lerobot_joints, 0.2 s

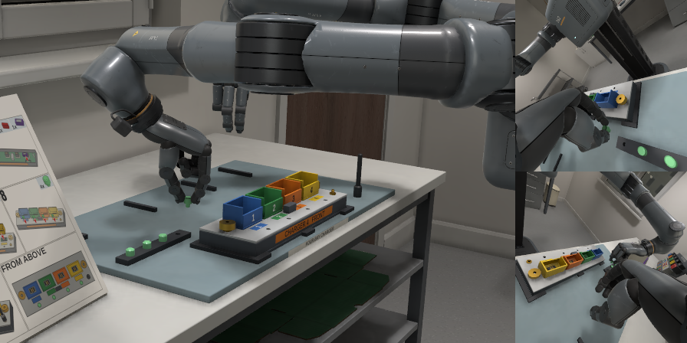R joints 84 42 -67 68 125 -81 -70, 621 -51 158, 0 1 -100, -35 94 1, 26, tips 17 26 123, 25 68 125, 6 68 124, -13 40 67. L joints 78 59 -77 74 137 -90 -113, 567 195 90, 4 -17 -98, 75 66 -9, 0, tips 15 -34 123, 24 -57 125, 6 -44 68, -13 -41 59. Torso joints 523. Base. Camera -140 1297 476, 45 -85 -26, -88 -48 4
{"right_j1.pos": 83.9, "right_j2.pos": 42.2, "right_j3.pos": -67.2, "right_j4.pos": 67.6, "right_j5.pos": 124.9, "right_j6.pos": -80.7, "right_j7.pos": -69.6, "right_grip.pos": 27, "right_thumb_x.pos": 16.8, "right_thumb_y.pos": 25.7, "right_thumb_z.pos": 123.3, "right_index_x.pos": 25.4, "right_index_y.pos": 67.8, "right_index_z.pos": 124.6, "right_middle_x.pos": 5.6, "right_middle_y.pos": 68.0, "right_middle_z.pos": 124.5, "right_ring_x.pos": -13.1, "right_ring_y.pos": 40.0, "right_ring_z.pos": 66.8, "left_j1.pos": 77.9, "left_j2.pos": 58.8, "left_j3.pos": -76.7, "left_j4.pos": 74.3, "left_j5.pos": 137.0, "left_j6.pos": -89.8, "left_j7.pos": -112.8, "left_grip.pos": 0, "left_thumb_x.pos": 15.5, "left_thumb_y.pos": -34.3, "left_thumb_z.pos": 123.3, "left_index_x.pos": 24.3, "left_index_y.pos": -56.7, "left_index_z.pos": 125.2, "left_middle_x.pos": 5.6, "left_middle_y.pos": -44.1, "left_middle_z.pos": 67.5, "left_ring_x.pos": -13.3, "left_ring_y.pos": -40.6, "left_ring_z.pos": 59.1, "t1.pos": 523.4, "forward.pos": 0.0, "left.pos": 0.0, "turn_left.pos": 0.0}

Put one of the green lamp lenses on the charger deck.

{"right_j1.pos": 84.0, "right_j2.pos": 42.2, "right_j3.pos": -67.4, "right_j4.pos": 68.0, "right_j5.pos": 124.6, "right_j6.pos": -80.3, "right_j7.pos": -69.5, "right_grip.pos": 27, "right_thumb_x.pos": 16.9, "right_thumb_y.pos": 25.5, "right_thumb_z.pos": 123.3, "right_index_x.pos": 25.3, "right_index_y.pos": 68.0, "right_index_z.pos": 124.6, "right_middle_x.pos": 5.6, "right_middle_y.pos": 68.5, "right_middle_z.pos": 124.4, "right_ring_x.pos": -13.1, "right_ring_y.pos": 40.1, "right_ring_z.pos": 66.4, "left_j1.pos": 77.0, "left_j2.pos": 72.3, "left_j3.pos": -75.8, "left_j4.pos": 93.6, "left_j5.pos": 139.7, "left_j6.pos": -74.6, "left_j7.pos": -96.4, "left_grip.pos": 0, "left_thumb_x.pos": 18.4, "left_thumb_y.pos": -45.0, "left_thumb_z.pos": 120.3, "left_index_x.pos": 23.4, "left_index_y.pos": -45.1, "left_index_z.pos": 120.7, "left_middle_x.pos": 5.6, "left_middle_y.pos": -44.0, "left_middle_z.pos": 65.5, "left_ring_x.pos": -13.3, "left_ring_y.pos": -41.6, "left_ring_z.pos": 57.1, "t1.pos": 523.5, "forward.pos": 0.0, "left.pos": 0.0, "turn_left.pos": 0.0}
